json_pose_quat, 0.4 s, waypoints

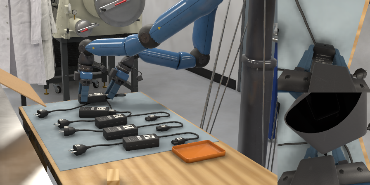R 519 -104 888, 48 17 -86, 33 -95 0, 37. L 635 -64 887, 12 4 -99, 32 -95 0, 49. Base. Camera 364 1771 1445, 1 -96 -28, -100 -1 0
{"right": {"position": [0.519, -0.104, 0.888], "rotation": [0.045, -0.951, -0.159, -0.260], "gripper": 0.037}, "left": {"position": [0.635, -0.064, 0.887], "rotation": [0.011, -0.985, -0.163, -0.062], "gripper": 0.049}, "base": [0.000, 0.000, 0.000]}

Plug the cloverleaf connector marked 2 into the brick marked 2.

{"right": {"position": [0.510, -0.106, 0.902]}, "left": {"position": [0.635, -0.064, 0.882], "gripper": 0.066}}
